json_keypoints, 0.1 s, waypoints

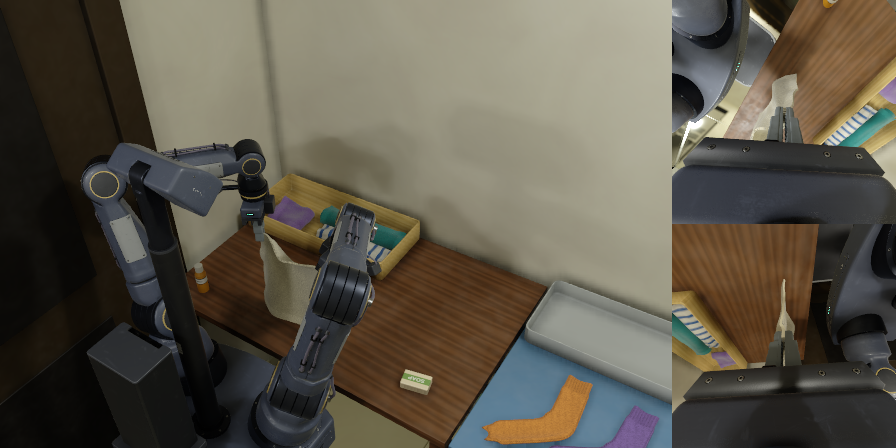R 336 -83 251, 0 38 -93, -100 1 0, 3. L 333 118 300, -1 0 -100, 87 48 -1, 3. Base. Camera -607 -828 1376, 62 47 -63, 57 -82 -5
{"right": {"points": [335.9, -128.2, 361.8, 347.8, -82.8, 250.8, 325.1, -82.7, 250.7]}, "left": {"points": [334.2, 117.7, 419.9, 343.2, 123.0, 299.8, 323.2, 112.0, 300.0]}, "base": [0.0, 0.0, 0.000]}

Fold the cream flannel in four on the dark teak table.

{"right": {"points": [328.7, -106.0, 385.8, 339.6, -85.1, 267.7, 319.3, -85.0, 267.6]}, "left": {"points": [328.7, 131.7, 406.5, 337.9, 133.3, 286.4, 318.2, 129.8, 286.6]}, "base": [-0.4, 0.0, 0.000]}
